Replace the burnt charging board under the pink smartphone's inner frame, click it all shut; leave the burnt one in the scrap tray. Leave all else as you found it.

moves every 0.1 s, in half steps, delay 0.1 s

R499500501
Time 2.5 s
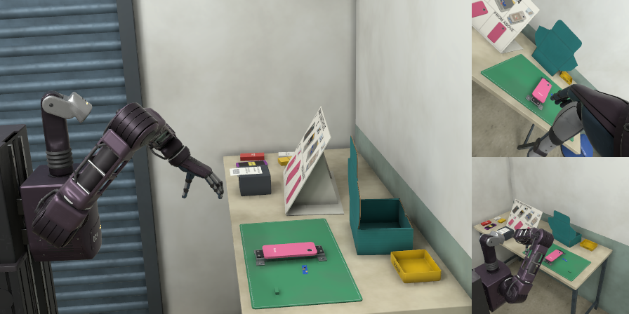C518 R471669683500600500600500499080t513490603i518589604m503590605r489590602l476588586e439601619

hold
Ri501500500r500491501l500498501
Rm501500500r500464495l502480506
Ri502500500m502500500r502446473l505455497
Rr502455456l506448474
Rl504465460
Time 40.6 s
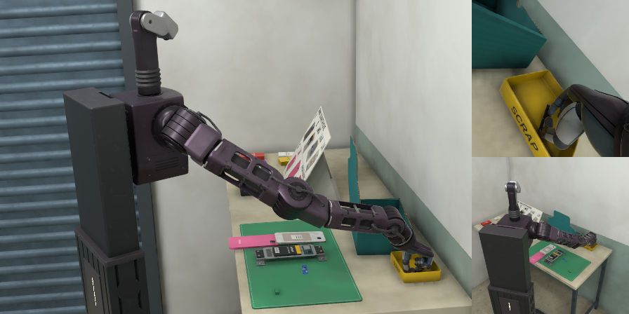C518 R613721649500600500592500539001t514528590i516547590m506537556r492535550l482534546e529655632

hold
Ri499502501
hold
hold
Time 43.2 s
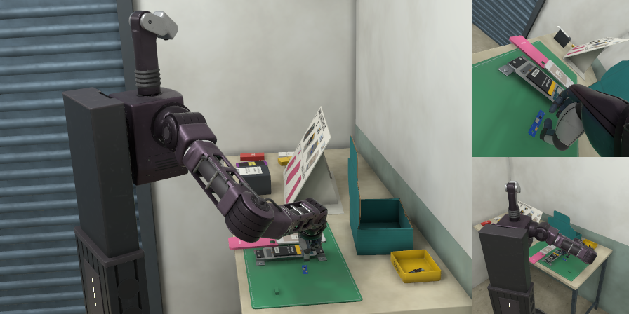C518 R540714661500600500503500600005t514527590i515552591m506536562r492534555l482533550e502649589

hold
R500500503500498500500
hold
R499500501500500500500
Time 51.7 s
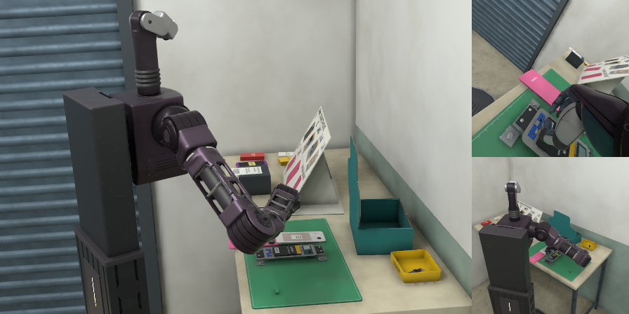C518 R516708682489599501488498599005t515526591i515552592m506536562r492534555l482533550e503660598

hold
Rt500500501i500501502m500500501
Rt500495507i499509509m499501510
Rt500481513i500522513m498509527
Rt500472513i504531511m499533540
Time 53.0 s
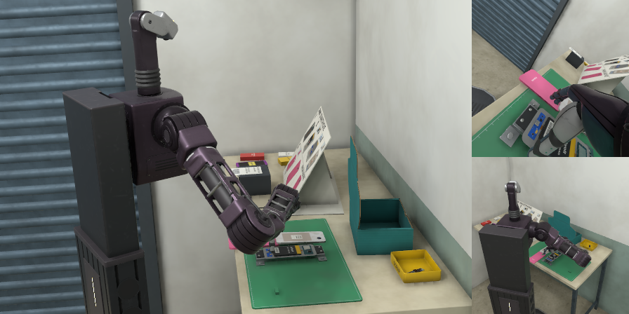C518 R517709683489599501488498599080t512490603i520590604m505589605r492534555l482533550e504661599

R530502550500502497500
R537504563498504496500
R543504571498506493500
R544504572498506493500
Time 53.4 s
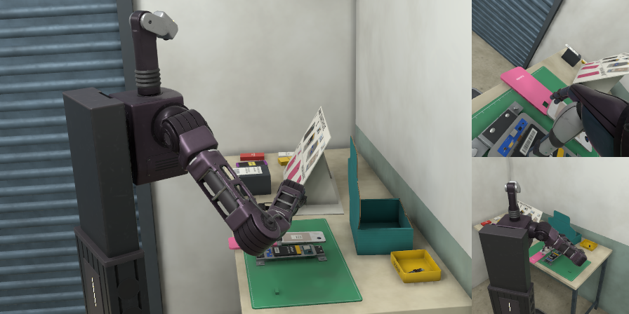C518 R525709695492600500491499600080t512490603i520590604m505589605r492534555l482533550e508668611

R541506570498506493500
R537508563500504494500
R524516545
R512522522500502497500
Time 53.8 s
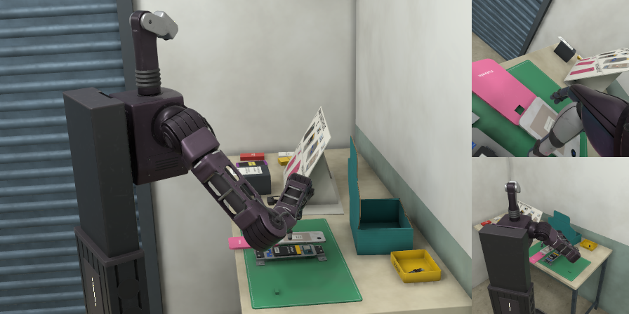C518 R532712708495600500493500600080t512490603i520590604m505589605r492534555l482533550e512672625

R504516507
R500506503
hold
hold
hold
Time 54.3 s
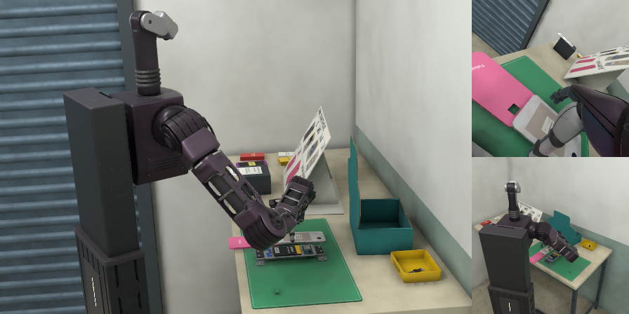C518 R533714709496600500494500600080t512490603i520590604m505589605r492534555l482533550e512672626

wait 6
R497508500
R497516500500502500500
R499518501
R499516501e489508503
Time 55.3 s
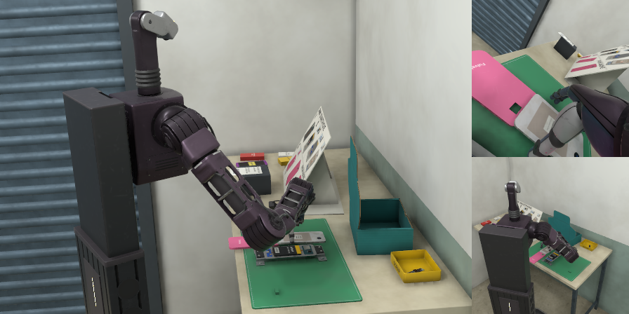C518 R533716709495600500495500600080t512490603i520590604m505589605r492534555l482533550e511673626

R499510501
R499504501
hold
R499502501500500500500t500509501i500493501m500495500
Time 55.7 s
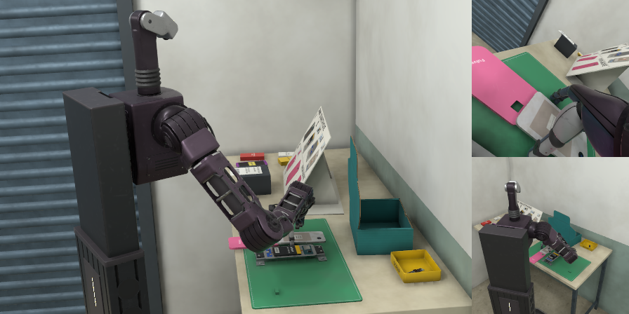C518 R533718709496600500495500600080t512490603i520590604m505589605r492534555l482533550e510674627

Rt500510501i500491501
Ri500491501m500494500
Rt500506500i500493500m500494500
Rt500502500i500498500m500494500
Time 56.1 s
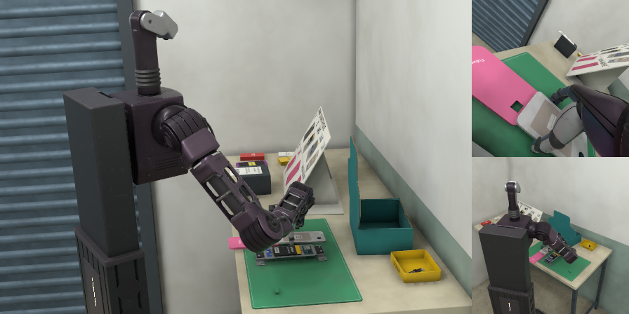C518 R533718709496600500495499600072t513499604i520581605m505586605r492534555l482533550e510674627

Rm500493500
Rm500493501
Rm500493501
Rm500494501
hold
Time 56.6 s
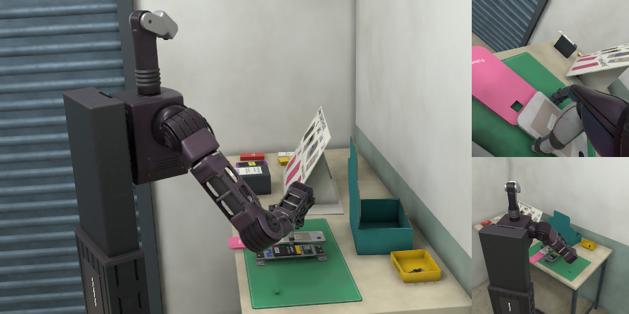C518 R533718709496600501495499600069t512499604i520580605m506581605r492534555l482533550e510674627

Rt500507501i500495501m500497501
Rt501517501i499491501m500493500r500500498l501501499
Rt501525499i499487501m499489500l501500498
Rt501526499i499486501m499487500r500500497
Ri499485501l501500498
Rr500500498l501500498
Rm500487499r500500498
Rr500500498l500500498
hold
R499500499r500500498l500500498
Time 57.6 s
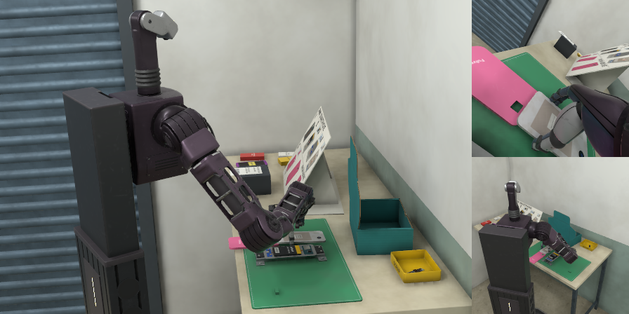C518 R533718709496600501495499600066t512501605i520580605m506580605r492533551l482533546e510674626

R499486499
R497470497
R491462478r500501498l500501499
R480468454500500497500
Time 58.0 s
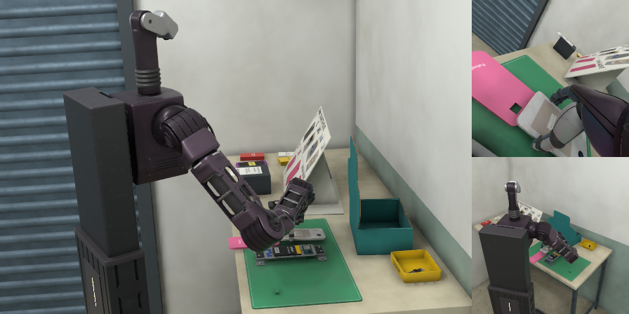C518 R532713707496600500495500600066t512501605i520580605m506580605r492533549l482533544e510672624

R470482433
R467494422500498497500
R468498420498498496500
R470500424r499501499l500501499
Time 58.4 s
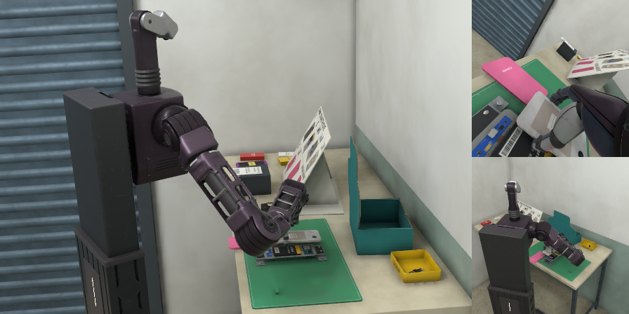C518 R526710691499600500495500600066t512501605i520580605m506580605r492534548l482534544e506666607

R476508444500500497500
R484514465
R493510485
R497504497
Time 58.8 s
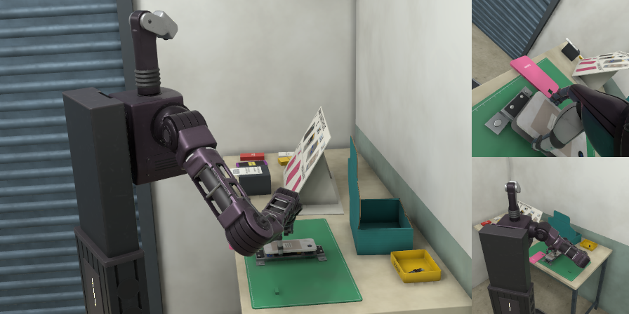C518 R523712682500600500495500600066t512501605i520580605m506580605r491535547l482535543e502661598

hold
hold
R499504501499502499500
R501510501498504496500
R500512503
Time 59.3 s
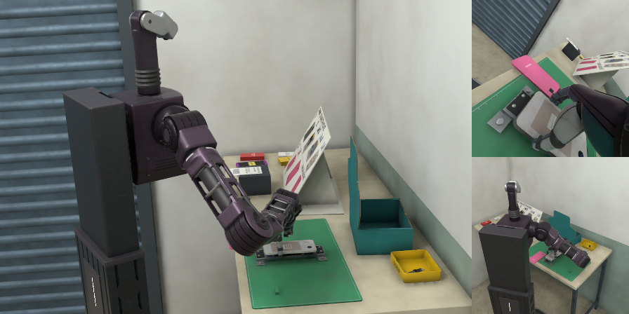C518 R523713682501600500496500600066t512501605i520580605m506580605r491535547l482535543e501662598

R499514501
hold
hold
Rt503525499m499488500r500501500
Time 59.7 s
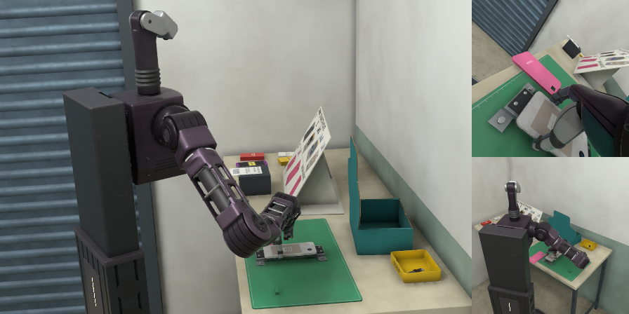C518 R523715682502600500496500600066t512501605i520580605m506580605r491535547l482535543e501662598

hold
Rt502519500i499489501m499491500
Rt500506500i500496500m500497500
Rt499499500i500501500m501501500r500499500
Rt499497500i500503500m501503500
Rt500495500i500504500m500505500
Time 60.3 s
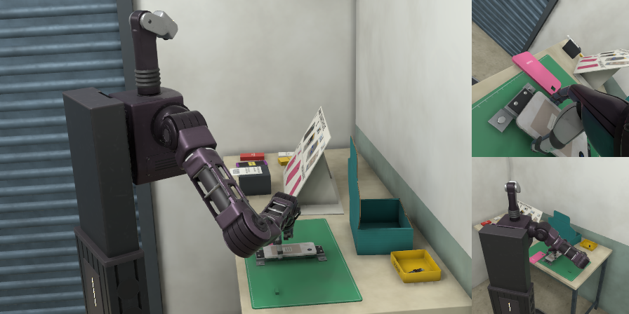C518 R523715682502600500496500600070t512499604i520582605m506582605r491535547l482535543e501662598

Rt500494500i500505500m500506500r500500503l500500502
Ri500503500m500503500r500499503l500499503
Rm500501500r500499506l501498505
Rl500499503
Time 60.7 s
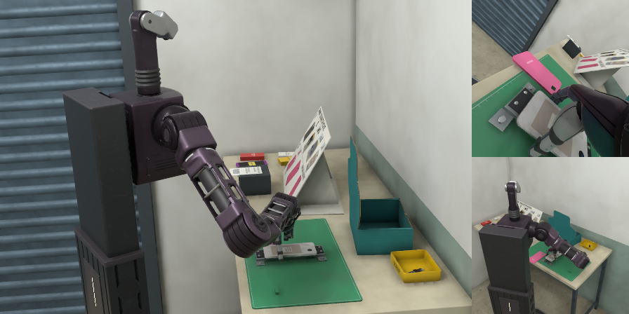C518 R523715682502600500496501600080t512493604i520586605m506586605r492534550l482534546e501662598

R500488503l500500503
R500476503r500500503l500500501
R504474501r500500502l500500501
R507484501t500506500i500493500m500494500r500500502l501499502
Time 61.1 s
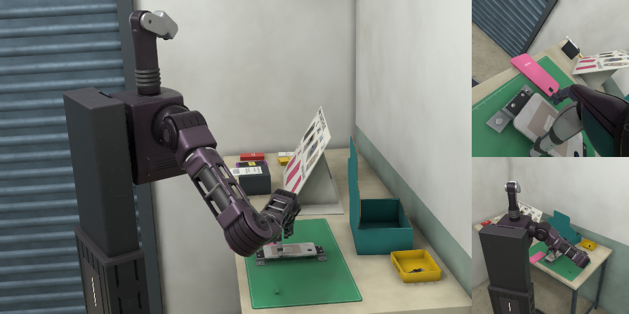C518 R524712682502600500496500600080t512493604i520586605m506586605r492534555l482533548e502661598

R513492501t500513500i500487500m500488500
R517498502501498501500i500488500m500488500
R520500502t500501500i500499500m500499500
R518502504500498503500t501510500i500495500m500494500r500500499l500500499
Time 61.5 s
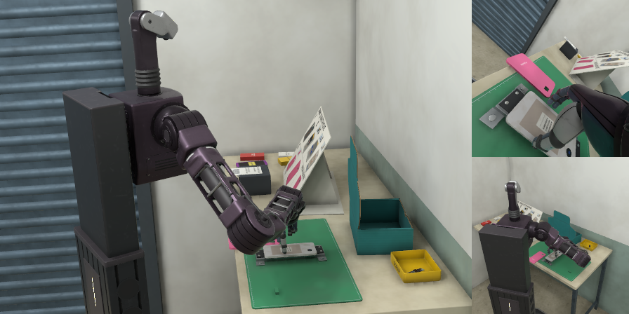C518 R527711682501600500496500600058t512504604i520574605m506575605r492534556l482532550e504660599

R518502504t500505500i500498500m500498500r500500499l500501500
R517500502t501515499i500492500m500492499r500500498l500501499
R510500501t500499500i500499500m500499500r500500501l500500501
Rm500499500r500500501
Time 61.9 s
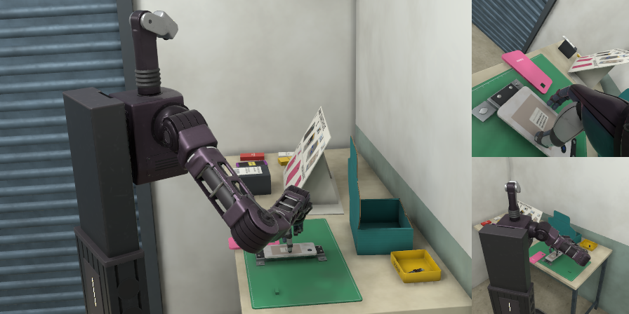C518 R531711682500600500495500600044t513513604i520570605m506571605r492534554l482533549e506660600

hold
hold
hold
hold
R499510501
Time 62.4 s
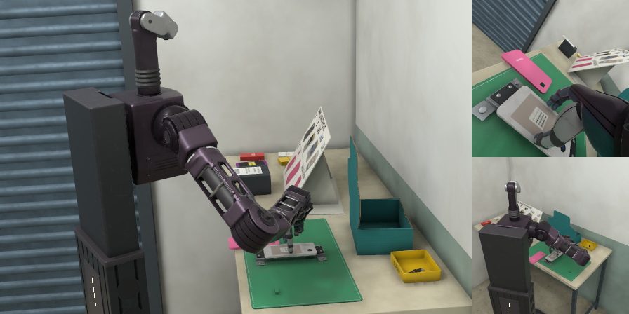C518 R531711682500600500495500600051t513508605i520571605m506571605r492533556l482533550e505661600

R499520501
R499524501
R500526500i500501500
R500518500m500502501
